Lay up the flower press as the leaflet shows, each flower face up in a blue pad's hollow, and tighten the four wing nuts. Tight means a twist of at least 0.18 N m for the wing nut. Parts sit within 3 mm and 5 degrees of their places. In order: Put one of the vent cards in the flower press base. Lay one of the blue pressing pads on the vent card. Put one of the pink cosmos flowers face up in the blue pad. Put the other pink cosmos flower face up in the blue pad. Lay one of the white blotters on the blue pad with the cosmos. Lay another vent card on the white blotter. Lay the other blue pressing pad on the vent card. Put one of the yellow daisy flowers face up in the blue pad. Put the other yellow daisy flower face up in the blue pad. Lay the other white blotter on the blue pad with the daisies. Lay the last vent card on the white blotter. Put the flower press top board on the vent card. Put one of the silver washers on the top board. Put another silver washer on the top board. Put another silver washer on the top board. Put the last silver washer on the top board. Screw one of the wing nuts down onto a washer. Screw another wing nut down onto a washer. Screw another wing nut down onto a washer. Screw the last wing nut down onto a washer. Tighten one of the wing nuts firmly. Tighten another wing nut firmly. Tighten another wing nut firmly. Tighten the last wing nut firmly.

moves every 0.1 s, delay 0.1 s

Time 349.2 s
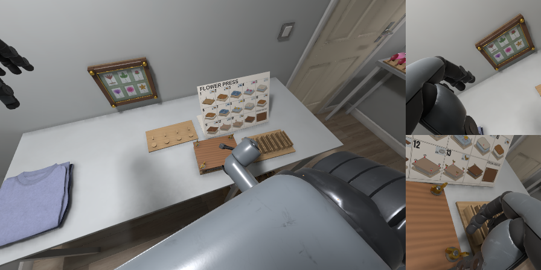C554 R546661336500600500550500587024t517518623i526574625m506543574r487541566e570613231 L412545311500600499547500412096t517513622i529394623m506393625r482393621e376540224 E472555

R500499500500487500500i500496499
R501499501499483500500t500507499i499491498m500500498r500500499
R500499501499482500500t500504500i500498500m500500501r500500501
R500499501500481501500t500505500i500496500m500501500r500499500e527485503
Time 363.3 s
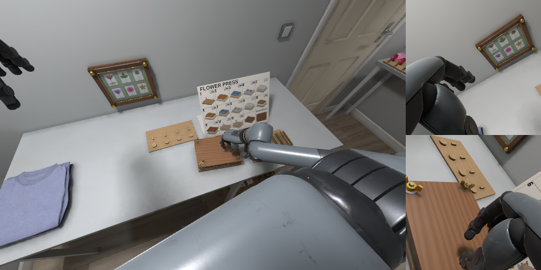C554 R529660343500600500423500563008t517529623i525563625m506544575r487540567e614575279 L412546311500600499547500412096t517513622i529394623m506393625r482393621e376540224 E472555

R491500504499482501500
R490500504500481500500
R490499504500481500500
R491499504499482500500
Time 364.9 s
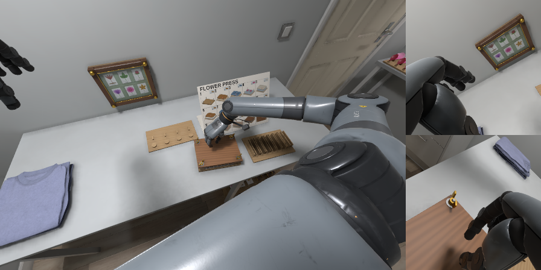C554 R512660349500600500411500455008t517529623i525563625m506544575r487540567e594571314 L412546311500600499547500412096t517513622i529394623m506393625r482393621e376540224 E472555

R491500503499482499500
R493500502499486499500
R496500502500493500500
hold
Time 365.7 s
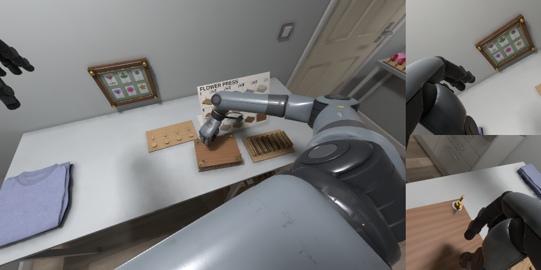C554 R508660351500600500426500432008t517529623i525563625m506544575r487540567e586576319 L412546311500600499547500412096t517513622i529394623m506393625r482393621e376540224 E472555

R492500502500484500500
R490499503500482500500
R490500504500482500500
R490500504500481500500
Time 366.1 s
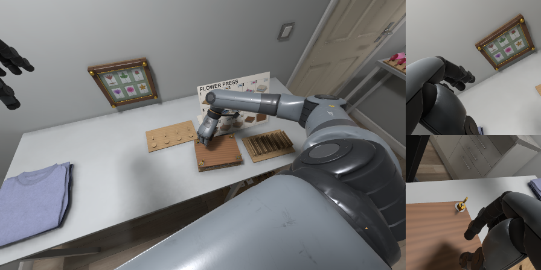C554 R505660352500600500440500420008t517529623i525563625m506544575r487540567e580578322 L412546311500600499547500412096t517513622i529394623m506393625r482393621e376540224 E472555

R491500503500481499500
R491500503500481499500
R490500503500481500500
R490501503500482500500
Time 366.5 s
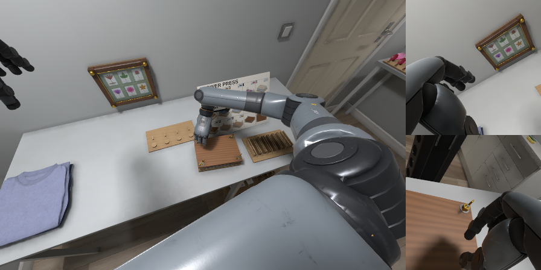C554 R501660353500600500466500406008t517529623i525563625m506544575r487540567e569580326 L412546311500600499547500412096t517513622i529394623m506393625r482393621e376540224 E472555

R491501503500482500500
R491501503500481500500e476498507
R491501503500481500500
R491501503501482499500
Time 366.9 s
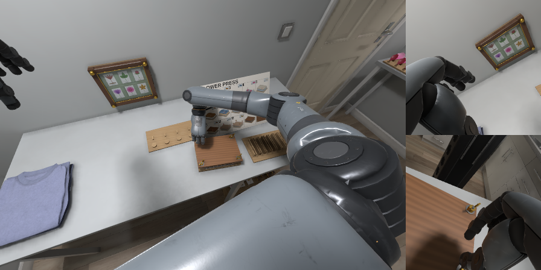C554 R497661354499600499494499400008t517529623i525563625m506544575r487540567e559581329 L412546311500600499547500412096t517513622i529394623m506393625r482393621e376540224 E472555

R491501502501482499500
R491501503500482500500
R491501503500482500500
R493501502500485500500
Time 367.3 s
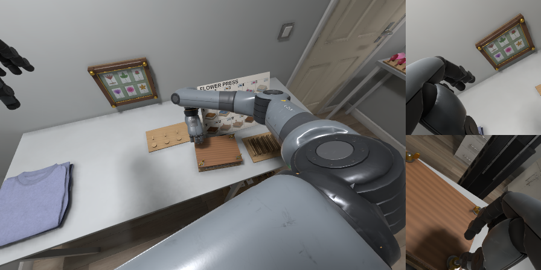C554 R493661356500600500522500403008t517529623i525563625m506544575r487540567e549581330 L412546311500600499547500412096t517513622i529394623m506393625r482393621e376540224 E472555

R495500501500490500500
R498500501500495500500
hold
hold
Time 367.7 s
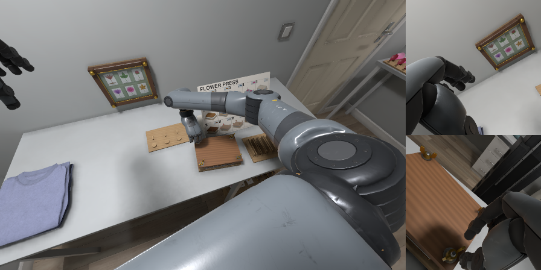C554 R491661357500600500538500408008t517529623i525563625m506544575r487540567e544581330 L412546311500600499547500412096t517513622i529394623m506393625r482393621e376540224 E472555

hold
R501507503500501500500
R502514506500502500500
R501516505500502500500
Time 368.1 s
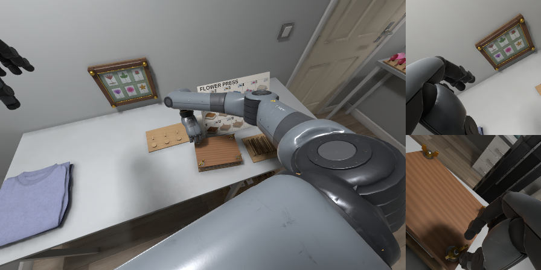C554 R491664358500600500538500407008t517529623i525563625m506544575r487540567e542581330 L412546311500600499547500412096t517513622i529394623m506393625r482393621e376540224 E472555

R500514502500502500500
R501508500501505500500
R501503499501509500500
R501500500500513500500
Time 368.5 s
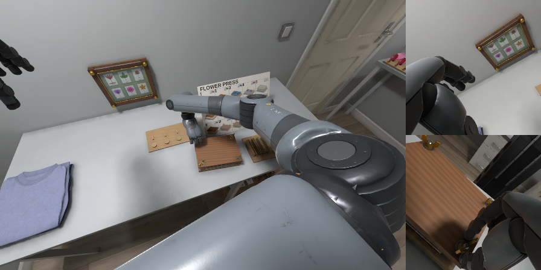C554 R491668358500600500531500405008t517529623i525563625m506544575r487540567e540584329 L412546311500600499547499412096t517513622i529394623m506393625r482393621e376540224 E472555

R501500500500515500500
R500500500500517500500
R500500500500517500500
R500500501500517500500e512498501
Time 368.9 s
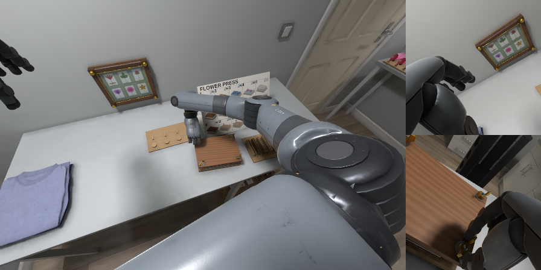C554 R491668359500600500508500400009t516529623i525564625m506544575r487540567e543584328 L412546311500600499547499412096t517513622i529394623m506393625r482393621e376540224 E472555

R500500500500517500500
R500499500500517500500
R500500500500517501500t502501501
R500500500500518501500
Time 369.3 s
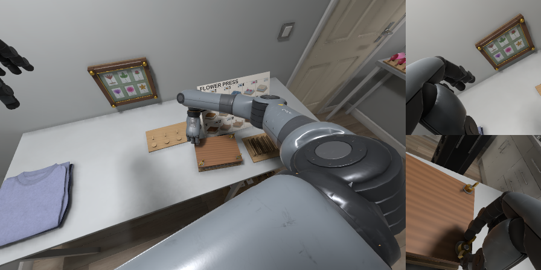C554 R491668359500600500482500402009t515528623i525564625m506544575r487540567e548584329 L412545311500600499547499412096t517513622i529394623m506393625r482393621e376540224 E472555

R500500500500518500500i500500499
R500500500500517500500t503502500
R500500500500517500500
R500500500500517501500t504502500
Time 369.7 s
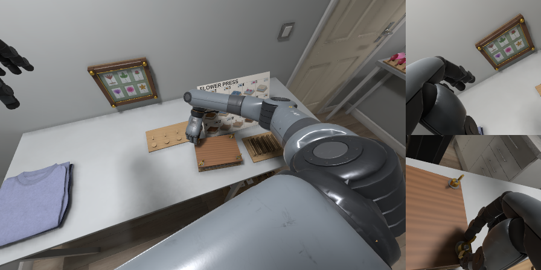C554 R491668359500600500457500410009t515528624i525564625m506544575r487540567e555585327 L412545311500600499547499412096t517513622i529394623m506393625r482393621e376540224 E472555

R500500500500517501500
R500500500500517500500t504502499i500499500
R501500500500518500500t504502499e517498496
R500500500500518500500
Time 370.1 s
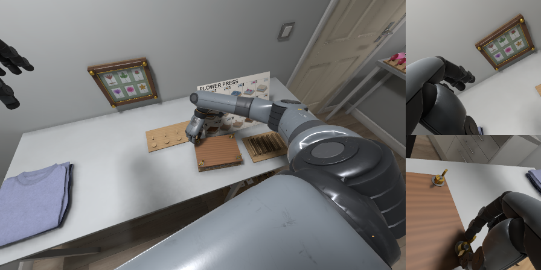C554 R491668359500600500435500424009t516528624i525564625m506544575r487540567e562586325 L412545311500600499547499412096t517513622i529394623m506393625r482393621e376540224 E472555

R500500500500517500500
R501500499500517501500t505503500i500499500
R501500499501517501500t502504499i500498499m500500499r500500499
R500500500501515500500t502507499i500495499m500500497r500500497
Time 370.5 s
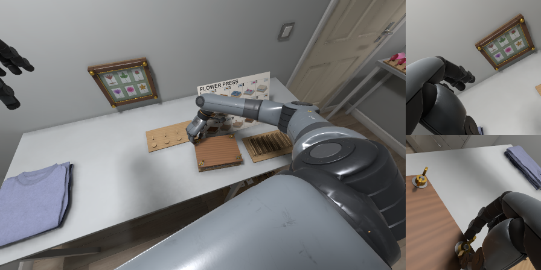C554 R491668359500600500418500443009t516528624i525564625m506544575r487540567e569585323 L412546311500600499547499412096t517513622i529394623m506393625r482393621e376540224 E472555

R500500500500511500500t501506499
R500500500500506500500m500500497r500500497
Rt503506499m500500497r500500497
Rt504504499i500496499m500500497r500500497
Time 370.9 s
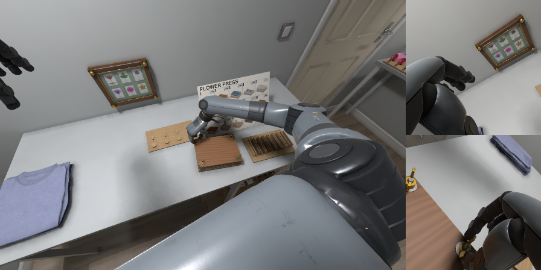C554 R491668359500600500411500454008t513529623i525563625m506544572r487540563e573585321 L412545311500600499547500412096t517513622i529394623m506393625r482393621e376540224 E472555

Rt504503499i500497499m500500497r500501498
R500500500500502500500t504502500i500498500m500500499r500501500
R500500500500505500500t503502500i500499500m500500501r500500501
R500500500500509500500t504503500i500498500m500500502r500500502
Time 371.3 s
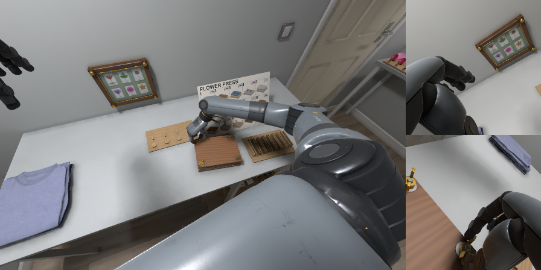C554 R491668359500600500410500456009t513528623i525563625m506544569r487541561e574585321 L412546311500600499547499412096t517513622i529394623m506393625r482393621e376540224 E472555

R500500500500514500500
R501500500501517500500t504503500i500499500m500500501e514495495
R501501500501518500500m500500501r500500501
R501501500500518500500t504502500m500500502
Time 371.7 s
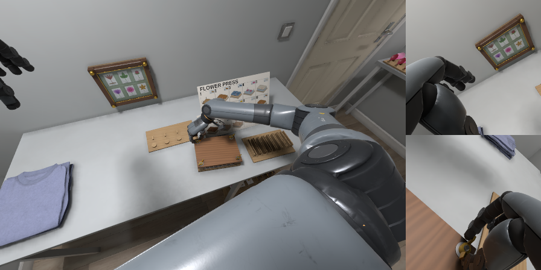C554 R492668360500600500403500476009t513528623i525563625m506544571r487541563e578584320 L412546311500600499547499412096t517513622i529394623m506393625r482393621e376540224 E472555

R500501500500518500500i500499500r500500501
R501501500501518500500r500500501
R501501500501518500500m500500501
R501501500500518500500r500499501
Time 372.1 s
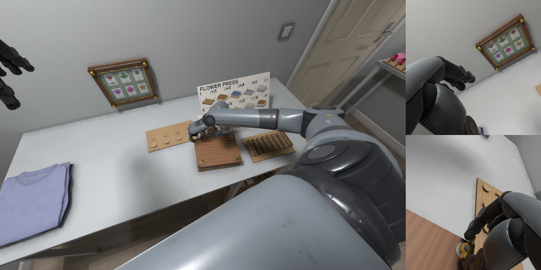C554 R492668360500600500400500502009t512528623i525563625m506544572r487541564e583583317 L412546311500600499547499412096t517513622i529394623m506393625r482393621e376540224 E472555

R500501499500518500500i500500499
R500501499501518500500m500500501r500500501
R500501499501518500500
R500500500500518500500
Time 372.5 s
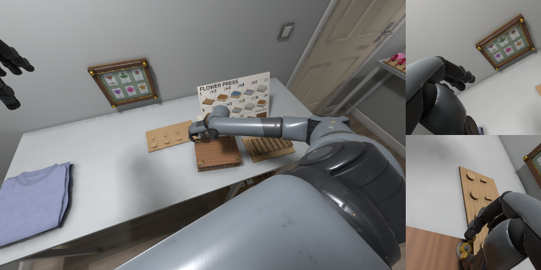C554 R492668360500600500404500528009t512528623i525563624m506544573r487540565e586586312 L412546311500600499547499412096t517513622i529394623m506393625r482393621e376540224 E472555

R500500500500518500500t505504500i500497500
R500500500501518500500t506505499i500496499m500500498r500500498
R500500500501519500500m500500497r500500497
R500500500501519500500t506504500
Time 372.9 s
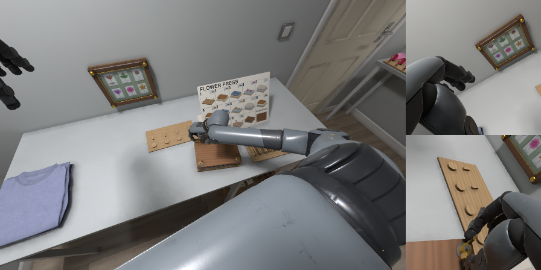C554 R492668360500600500414500551008t511529623i525563625m506544573r487541565e587593305 L412546311500600499547499412096t517513622i529394623m506393625r482393621e376540224 E472555

R500500499501518500500t506503500i500498500m500500498
R500500499500518500500t507504500
R500500499500516500500
R500500500500513500500t508503500
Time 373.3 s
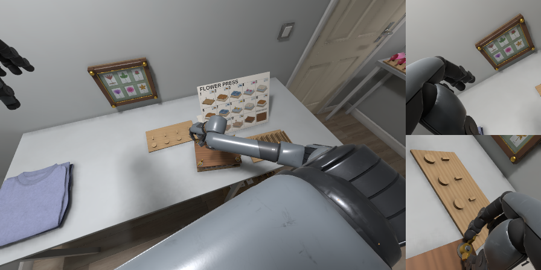C554 R492668360499600500430500571009t509528623i525563625m506544570r487541563e585602297 L412546311500600499547499412096t517513622i529394623m506393625r482393621e376540224 E472555

R500500500500508499500i500498499m500500501
Rt508502500i500499499r500500501
Ri500499500m500500502
Rr500500502
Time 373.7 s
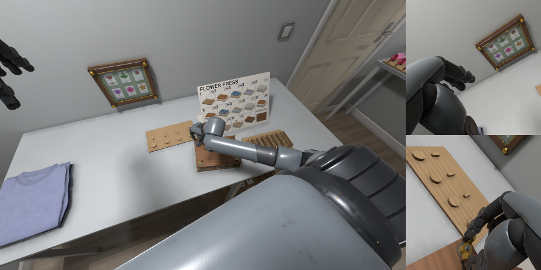C554 R492668360500600500436500577009t509529623i525564625m506544571r487541563e584605294 L412546311500600499547499412096t517513622i529394623m506393625r482393621e376540224 E472555

Rt508503500i500497499r500500501
R499500499i500497499m500500499
Rr500500499
Ri500498500e497506494
Re491515483
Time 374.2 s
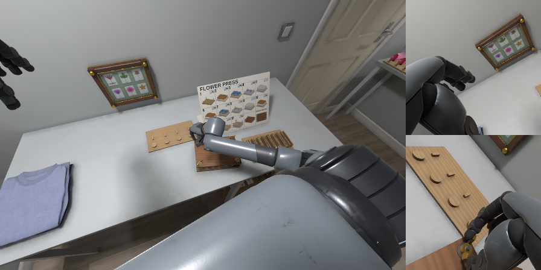C554 R492668360500600500436500577008t509529623i525563625m506544571r487541564e583605294 L412546311500600499547499412096t517513622i529394623m506393625r482393621e376540224 E472555

Re484522474
Re480523471
Re477521471
Rt507502501i500499500m500500501e474520471
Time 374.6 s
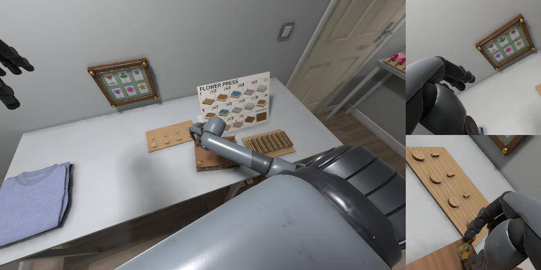C554 R492668360500600500436500577008t510529623i525563625m506544571r487540563e578612285 L412545311500600499547499412096t517513622i529394623m506393625r482393621e376540224 E472555

Rr500500501e471518472
Re469515473
R500501498m500500501e472511477
Rt507501500r500500501e483506486
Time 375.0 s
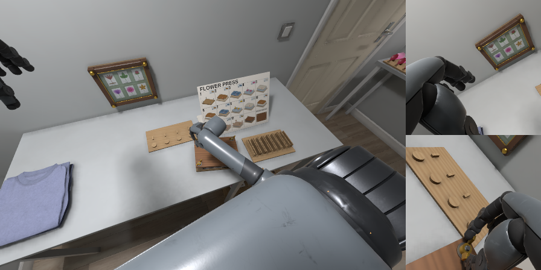C554 R492668360499600500436500577009t510529623i525564625m506544572r487540564e566620274 L412546311500600499547499412096t517513622i529394623m506393625r482393621e376540224 E472555

Rm500500501
Rm500500501r500500501
hold
hold
R500501499500497500500
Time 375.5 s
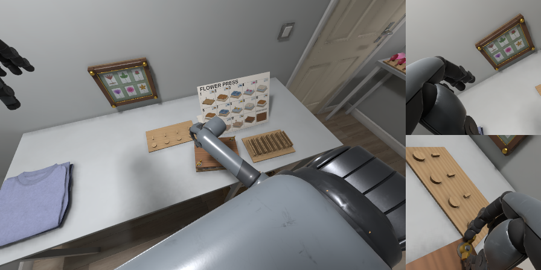C554 R492668360500600500436500577009t510528623i525564625m506544573r487540565e562621271 L412546311500600499547500412096t517513622i529394623m506393625r482393621e376540224 E472555

R500501500500492500500i500499500
R500500500500488500500
R500499500500485500500
R499496500500483500500
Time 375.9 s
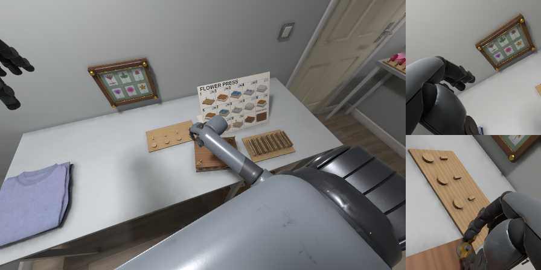C554 R492668360500600500428500569009t512528623i525564625m506544573r487540565e566620274 L412546311500600499547500412096t517513622i529394623m506393625r482393621e376540224 E472555

R500492500499482500500
R502489501499481500500
R506489501500481500500
R512492502500482500500i500501499m500500502r500500501
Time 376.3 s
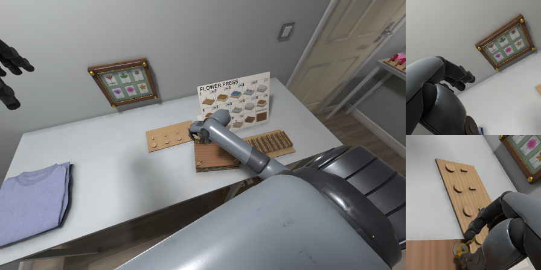C554 R492666360500600500411500546008t516529623i525563625m506544573r487540565e572615283 L412546311500600499547500412096t517513622i529394623m506393625r482393621e376540224 E472555

R517495503500482500500
R520496503499482500500i500501500m500500501r500500501e513488513
R520496503499482500500
R519496503499482500500
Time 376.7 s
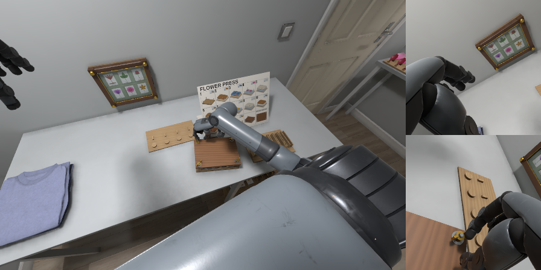C554 R499663361500600500402500520008t516529623i525564625m506544575r487540566e579610289 L412546311500600499547500412096t517513622i529394623m506393625r482393621e376540224 E472555

R519496503499481500500
R519496502500481500500
R520496502500482500500
R519496503499482500500
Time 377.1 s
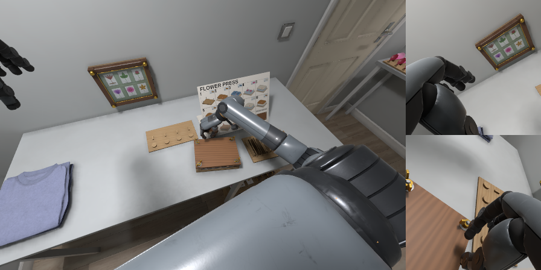C554 R508661362500600500400500491008t517529623i525564625m506544575r487540566e583605295 L412546311500600499547500412096t517513622i529394623m506393625r482393621e376540224 E472555

R519497503499481500500
R519499502500482500500
R519499502500482500500
R520500502499481500500
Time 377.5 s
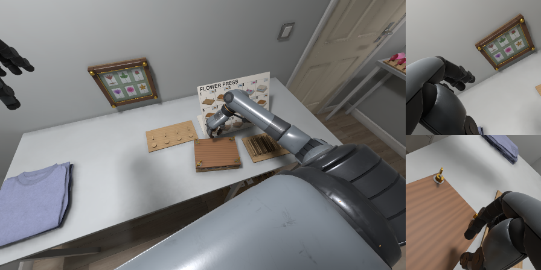C554 R516660363500600500407500464008t517529623i525564625m506544575r487540566e584600300 L412546311500600499547500412096t517513622i529394623m506393625r482393621e376540224 E472555

R519501502499481500500
R519501502500482499500
R520501502500482499500
R519501502500482500500
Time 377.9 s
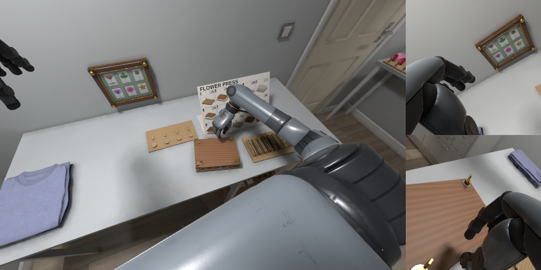C554 R525661364500600500421500439008t517529623i525564625m506544575r487540566e583597305 L412546311500600499547500412096t517513622i529394623m506393625r482393621e376540224 E472555

R519501502500482500500
R519500502500482499500
R518501501499482499500
R515501501499486500500
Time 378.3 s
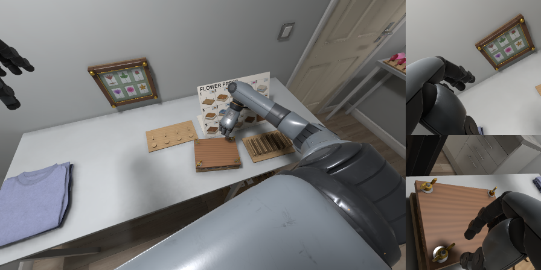C554 R533661365500600500441500420008t517529623i525564625m506544575r487540566e582594310 L412546311500600499547500412096t517513622i529394623m506393625r482393621e376540224 E472555

R511501501500490500500
hold
hold
hold
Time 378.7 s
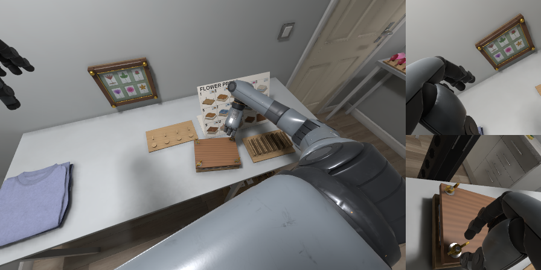C554 R538661365499600500454500411008t517529623i525564625m506544575r487540566e581592311 L412546311500600499547500412096t517513622i529394623m506393625r482393621e376540224 E472555

R500507498500502500500
R500514497500504500500
R500516497500504500500
R499514499500503500500
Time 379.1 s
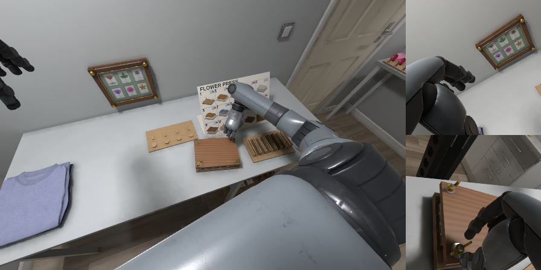C554 R538664364500600500451500413008t517529623i525564625m506544575r487540566e581593311 L412546311500600499547500412096t517513622i529394623m506393625r482393621e376540224 E472555

R499509499500505500500
R500502499500509500500
R500500500500513500500
R500499500500516500500
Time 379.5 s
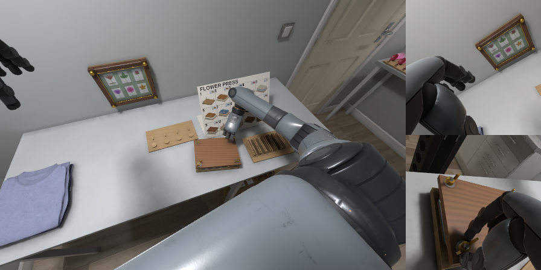C554 R538669364500600500444500417008t517529623i525564625m506544575r487540566e581595309 L412546311500600499547499412096t517513622i529394623m506393625r482393621e376540224 E472555

R500500500501517500500
R501500500501518500500
R501500500500518500500t501500500
R501500500500517500500
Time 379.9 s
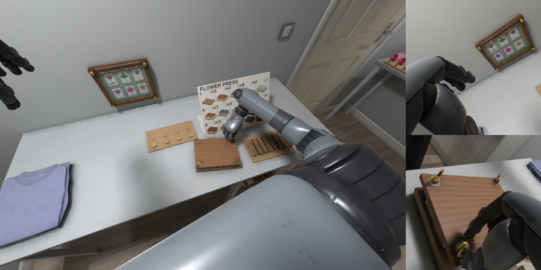C554 R538668364500600500425500434008t516529623i525564625m506544575r487540566e585596305 L412546311500600499547499412096t517513622i529394623m506393625r482393621e376540224 E472555

R501500500500517500500
R501500500500518500500
R500500500500518500500i500499500
R500500500501517500500
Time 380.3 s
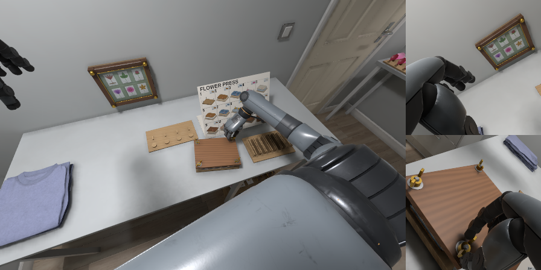C554 R538668364500600500410500457008t516529623i525564625m506544575r487540566e589597299 L412546311500600499547499412096t517513622i529394623m506393625r482393621e376540224 E472555

R501500500501517500500t502500501
R501500500500517500500
R500500500500518500500
R500500500501518500500i500499499
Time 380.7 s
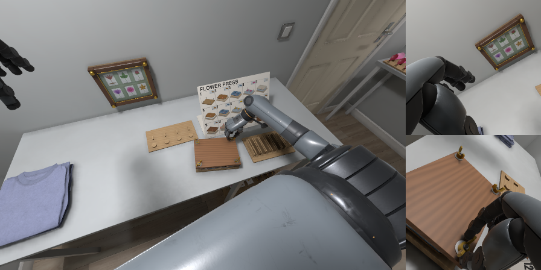C554 R538668365500600500402500482008t517529624i525564625m506544575r487540566e592599293 L412546311500600499547499412096t517513622i529394623m506393625r482393621e376540224 E472555

R500500499501517501500
R500500499500516501500
R500500500500514500500t501500499
R500501499500511500500i500501500
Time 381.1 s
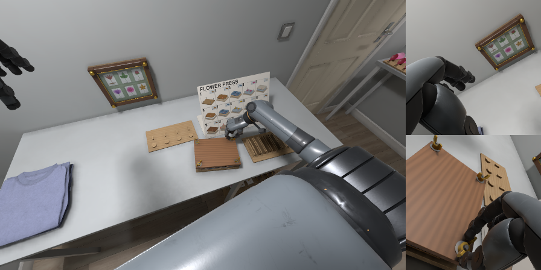C554 R538668365500600500400500508008t517528624i525563624m506544575r487540566e594600286 L412546311500600499547499412096t517513622i529394623m506393625r482393621e376540224 E472555

R500500499500506500500i500501501
hold
Rt500503500i500499500
Rt500501500i500499500
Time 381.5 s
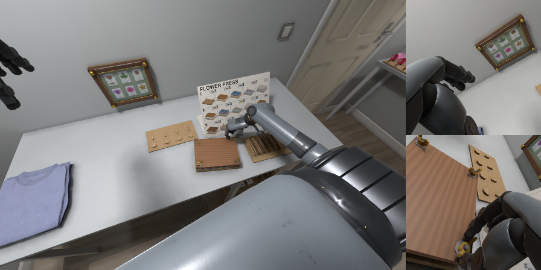C554 R538668364500600500402500519008t517529624i525564625m506544575r487540566e595601283 L412546311500600499547499412096t517513622i529394623m506393625r482393621e376540224 E472555

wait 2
R500500500500505500500
R500500500500510500500
R500500499501513500500
R500500499501515500500
